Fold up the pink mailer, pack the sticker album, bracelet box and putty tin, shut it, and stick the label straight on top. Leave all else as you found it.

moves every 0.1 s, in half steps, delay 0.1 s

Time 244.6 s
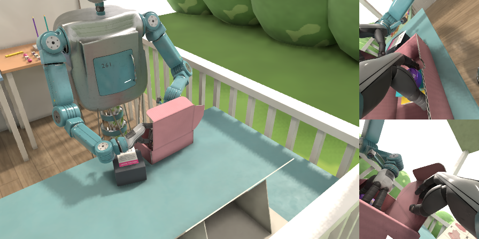C533 R473685502577550540544413524030t515524624i521570626m504569625e376670521 L472712530499600497557503582096t516511622i521394624m504394626e501665619

Lt500501501
hold
Rm501501501
Lm500501500
hold
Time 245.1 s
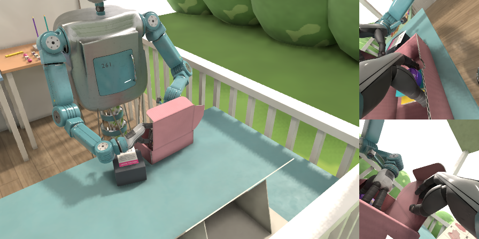C533 R473685502577550540544413523030t515524624i521570626m504569625e376670521 L472712530499600497557503582096t515512623i521394624m504394626e501665619

Rm500501500
hold
Rm499501500
hold
hold
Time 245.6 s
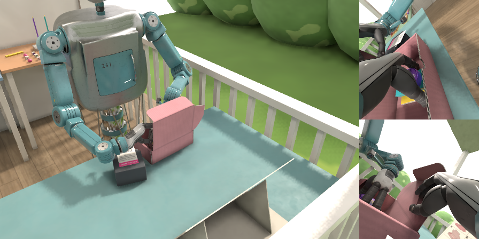C533 R473685502577550540544413524030t515524624i521570626m504569625e376670521 L472713530499600498557502582096t515512623i521394624m504393625e501665619

Lm500501502
hold
Lt500501499
hold
Rm500501500
hold
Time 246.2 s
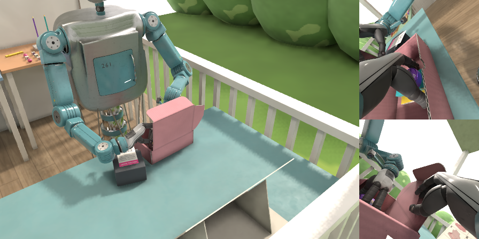C533 R473685502577550540544413524030t515524624i521570626m504569625e376670521 L472712530499600497557503582096t515512623i521394624m504394626e501665619

Lt500500501m499501501
hold
hold
hold
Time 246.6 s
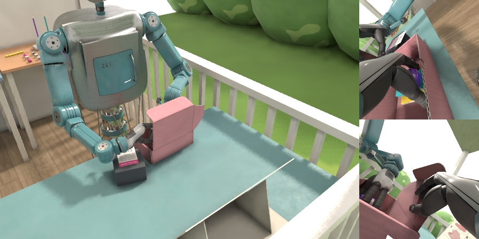C533 R473685502577550540544413524030t515524624i521570626m504569625e376670521 L472712530499600497557503582096t515513623i521394624m504394626e501665619

hold
hold
Lm500501500
hold
Lt500499500
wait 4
Lm500502502
Lt500499500
hold
Lt500499500
Lm499502501
Lt500501500
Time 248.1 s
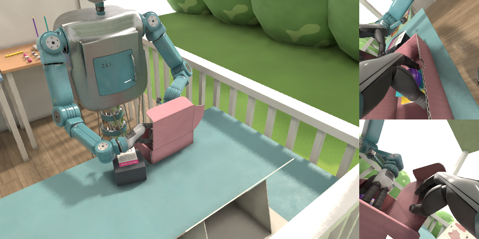C533 R473685502577550540544413524030t515524624i521570626m504569625e376670521 L472712530499600497557503582096t515512623i521394624m504394625e501665619

Rm499501500
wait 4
Lt500499500
hold
Rm501500501
R496500498t500502500i500496500m501498500 L502510503t500491502i500506501m500504500
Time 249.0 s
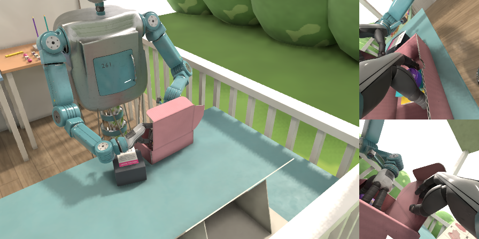C533 R473685502577550540544413524030t515524624i521570626m503570625e376670521 L472712530499600497557503582096t515512623i521394624m504394625e501665619

R469498499t500508500i500494500m500492500e465506499 L502494503t500488502i500512501m500509500
R442496499t500510500i500494500m500494500e437510503 L502472503i500513501m500512500
R427496489t500504500i500494500m500495500e435506503 L500438500t500493500i500505500m500512500
R425496474502502499500t500504500i500495500m500496500e445498497 L501416502500500500500t500496500i500503500m500505500
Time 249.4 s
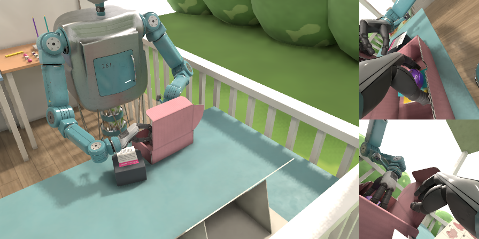C533 R464684501577550540545414523017t515532624i521564626m504563625e369671521 L472708530500600500557500582080t515501624i521407626m504403625e502665619

R423500459t500503499i500496499m500498499 L512408514495492503500t500493500i500504500m500502500
R425500453499502503500t501513496i500491497m500495498 L527408531488484507500t501478500i500515500m500507500
R439494477494506517500t500501499i500498499m500499499 L549418553477474513500t500501500i500499500m500502500
R456488511489512534500t501507498i500494498m500497499 L570430570468466516500t500506500i500495500
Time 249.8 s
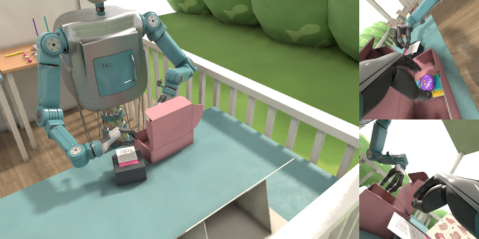C533 R448684493577552538547415523003t516539622i521556624m504559624e358670519 L476688534497600492550508586059t516487625i521416626m504410625e507661622

R473486545484518548500t501512496i499492497m500496499 L590452577457466518500
R486484564481522552500t502515494i499490496m500495498 L602470573452472516500e502420672
R496484562484520544500t499492502i500506502m500503501 L595482557455478514500
R504488551488514535500t500490503m500504502 L581488541462482510500e493436585
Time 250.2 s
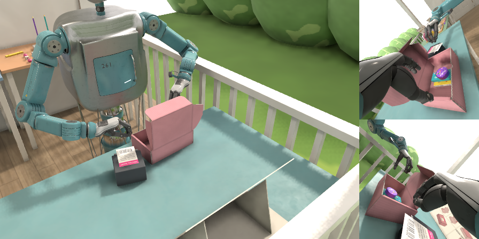C533 R442682502557580520576440523000t515544621i520553623m504555623e339666520 L495678549490591461527541587073t515497625i521408626m504409625e510649656

R510492542490512531500 L576494532467482507500e462486559
R524496546491510533500e526498476 L585502520466482508500e420558525
R541500552490510535500 L600510502459486509500e397614473
R566504552491508533500 L604522473457492509500
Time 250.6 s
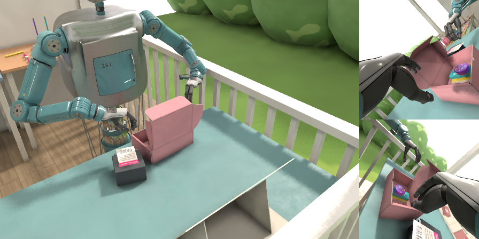C533 R445681512537593509590462520009t515534624i521559625m504559625e337662516 L512677553490577437513564576073t515497625i521408626m504409625e502647669

R589508551494504529500 L599534439457500506500
R598516550494502526500 L583536427464504505500
R594526548493500525500 L563530436472504504500
R577544539495500519500 L537518460483500503500
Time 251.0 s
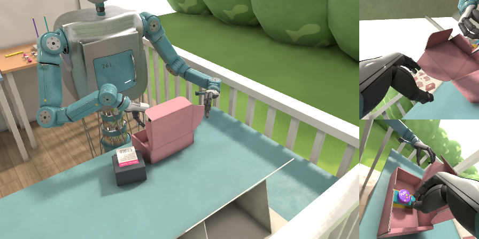C533 R463684523516599503597484519010t515534624i521559625m504559625e363668515 L531682541485554417509584553073t515497625i521408626m504409625e493667644

R559564526498500513500 L514508485
R536566514500500507500e526496506
R515550505e503494494 L500502500502500499500
R503538498
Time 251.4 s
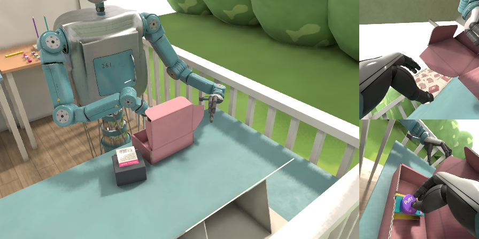C533 R474696528506600501598494519010t515534624i521559625m504559625e379668518 L535683537485550414508587549073t515497625i521408626m504409625e495669634

R500532500
R498522501 L501500502
hold
hold
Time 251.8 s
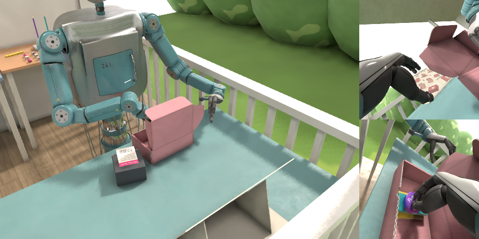C533 R474700528507600501598493519009t515535624i521559625m504559625e378668518 L534683537485550415509587549073t515497625i521408626m504409625e495668634

Rt500499501
hold
hold
Rt500499501 L502500499
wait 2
Rt500498501 L500502496500504500500i500499500m500501500
L485512481500520500500t500495500i500505500m500506500
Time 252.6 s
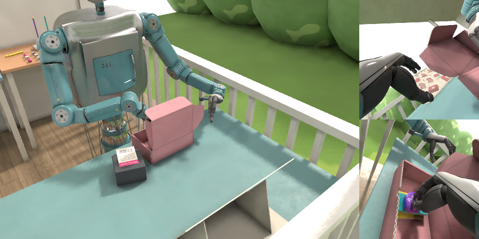C533 R474700528507600501598493519009t515535624i521559625m504559625e378668517 L535684537485550415509587549073t515497625i521408626m504409625e495668634

L468520465500538500500t500489500i500511500m500512500
L465522467500544500500t500489500m500512500
L470516485500542500500t500490500i500510500m500512500
L476508514503534501500t500491500i500511500m500511500
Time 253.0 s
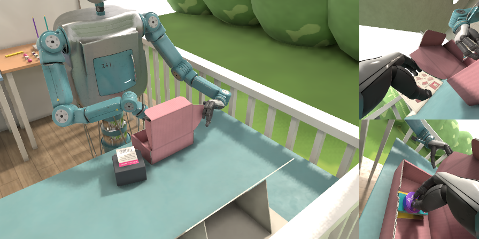C533 R474700528507600501598493519009t515535625i521559625m504559625e378668517 L528687532463549421521587545052t515487625i521418626m504421625e501665623

Rt500497500 L474502535503526501500t500491500i500511500m500505500
L467500539502522499500t500492500i500506500m500504500
L459498533500518500500t500496500i500504500m500502500e496504530
L451498519500514500500t500499499i500503499e489508529
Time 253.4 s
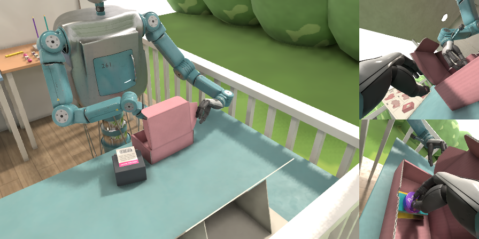C533 R474700528507600501598493519009t515535624i521559625m504559625e378668517 L521688538449550430530586541033t516477625i521430626m504429625e505663621

Rt500497501 L446498506500512500500t500492498i500506499m500504499e482514524
L442500492t500499500i501498500m500501500e475518517
Rt499497501 L444500479i501495501e473518509
L451500466i502493502e475514493
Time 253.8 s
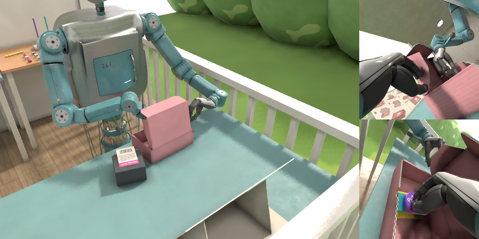C533 R474700528507600502598493519009t516535624i521559625m504559625e378668517 L509687539445551434532586539025t516474624i520435624m504432625e501666627

L461502456i501494501m500499500e484510479
L472502451i500499500m500496501
L484502452i499501500
L496500456m500495502
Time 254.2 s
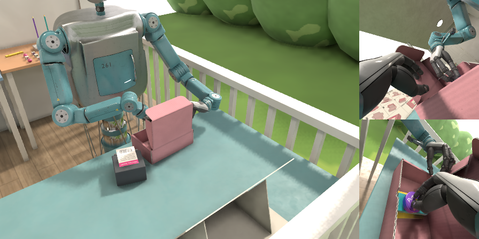C533 R474700528507600501598493519009t516535624i521559625m504559625e378668518 L502687531445550434532586539029t515475625i521429626m504433624e497668624

L501500462i500501500
Rt499496501 L500502477
Rt498496501
Rt498496502
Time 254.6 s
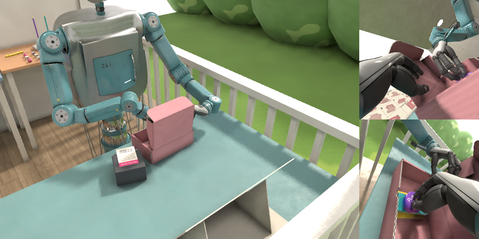C533 R474700528507600501598493519009t516535624i521559625m504559625e378668518 L501688525444550434532587538030t515476625i521430626m504430626e498667617

hold
hold
Lm500499500
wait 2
Rt498495500
Lm499500500
hold
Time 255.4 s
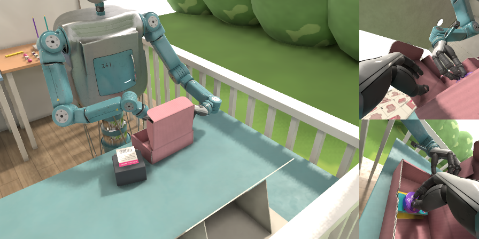C533 R474700528507600502598493519009t515535625i521559625m504559625e378668518 L501688525445550434532586539030t515476625i521431626m504430626e498667617

Rt498495501
Lm500501500
hold
Rt498495501
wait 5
Rt499494501 Lm500501499
Rt499494501
Rt499494502 L502500499
Lm500501500
R496510498t498490502i500505500m500504500 L502500503t500503500i500498500m500498500
R494498501t499483501i500510500m500510500 L504500528t500508500i500493500m500492500
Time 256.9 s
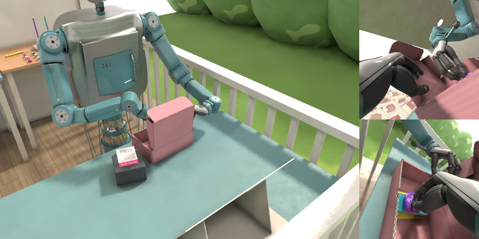C533 R474700528507600502598492519010t515534624i521559625m504559625e378668518 L501687525445550434532586539030t515476625i521431626m504431625e498667617

R491484505t499475500i500515500m500514500 L508498555500496500500m500491500
R483468507500504496500t500478499 L515498570500492500500m500492500
R476458507500510491500t501495499i500506500 L527498572500486500500m500495501
R464456505501518486500t501505499 L545500571498476501500
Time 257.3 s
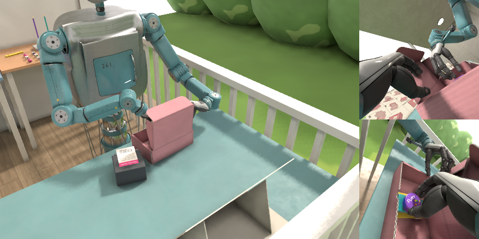C533 R473697529508600501598492518045t514513625i521573625m504572625e376669517 L503687534447551432531586540044t515483625i521424626m504422625e496668627

R454456501503522482500t501508500 L559496567501468502500m500501500e484494576
R451464496504518479500 L554480554511464499500m500503500e489486582
R453476490505510476500t500503500 L541458536522466494500
R454488485506496474500 L524432514537470493500
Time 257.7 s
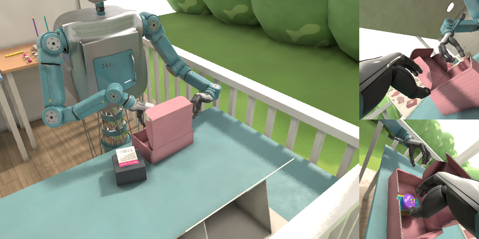C533 R464687529521598501598479504041t515518624i521574625m504574625e364671521 L515685548463553424522585548046t515483625i521424626m504421625e493667644

R458496478506486474500 L510412497548470491500
R465502474507482475500 L499414489543474491500
R471508477507480480500 L497426490535480494500e598372543
R475510477505480481500 L499434489534482495500e598360518
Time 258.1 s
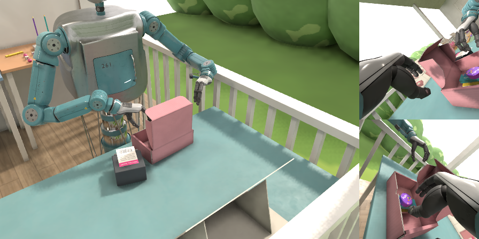C533 R456686526539592508591461510040t515519624i521574625m504574625e345666517 L519670550483577438514564576045t515484625i521424626m504423626e505651662

R476510479506480483500e464442440 L498436488532482496500e575388494
R475510477506480483500e474446446 L495438487533482497500e547444473
R477512476507482484500e481468471 L498442485533480497500
R479512475506482483500e487498505 L496448477536478498500
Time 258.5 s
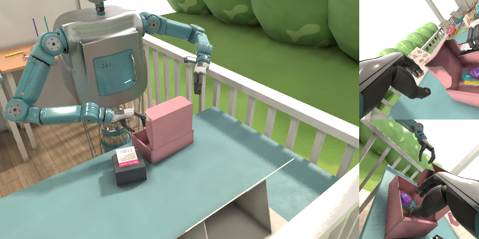C533 R451687521549585518583448521040t515519624i521574625m504574625e337655505 L518656548492590458506543590045t515484625i521424626m504423626e521629661

R477512476505478481500e494520526 L486454467537478500500
R474512475506476478500 L475458457537478504500
R473512474508474477500 L458472439539476508500
R475514473507474475500 L443486420542476513500
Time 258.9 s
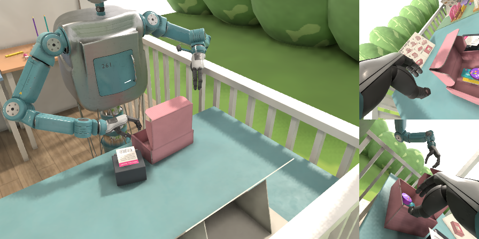C533 R446690516556577529571437530040t515519624i521574625m504574625e335657509 L515647542497598483490517598045t515484625i521424626m504423626e528633639

R486520476505480481500 L429496405543476515500
R499524482503488489500 L422504400544476516500e467466318
R509526488501494495500 L420508401542476517500e460444345
R516528491 L423510406537478516500e454434372
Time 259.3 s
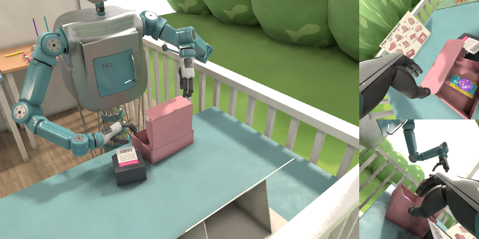C533 R443694511561567541556426537040t515519624i521574625m504574625e341662512 L501646524486598513473483595045t515484625i521424626m504423626e525631599

R511524496 L423512417524486509500e449452398
R504520500 L424514428510492506500e449468423
R502518499 L436512444e463472447
R503514501 L453508462498500501500e477476467
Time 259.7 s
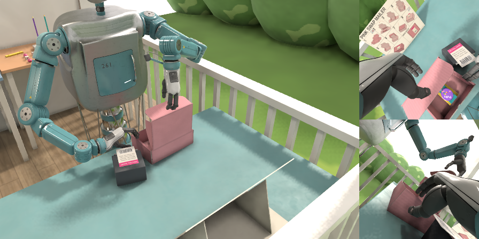C533 R445699510562567542555425537040t515519624i521574625m504574625e346664512 L484648506476592531464462585045t515484625i521424626m504423626e514620575

R501510502 L475506480e489488485
hold
R500504500
hold
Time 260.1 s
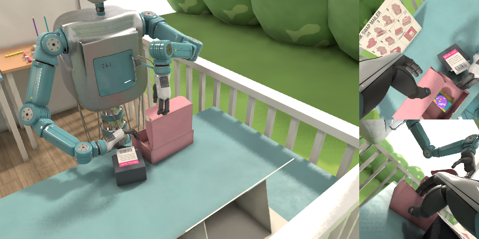C533 R445700510562566542555425537041t515519624i521575625m504576625e347664512 L477649501476592531464462585045t515484625i521424626m504423626e511616570

L500502500497500499500
R500506500 L498512501492500493500
R500508500m500498500 L495522503483498487500
Ri501498500m500497500 L493530504484498488500
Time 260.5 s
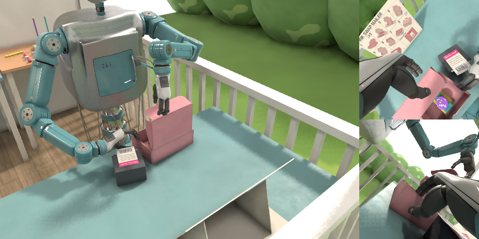C533 R445700510562566542555425537041t515519624i521575625m504576625e347664512 L477650501478593528463466586045t515484625i521424626m504423626e511617571

Ri501497501 L495536503489500493500
L497544502495500496500
Rm500496500 L496548505498500497500
L488544516496500498500
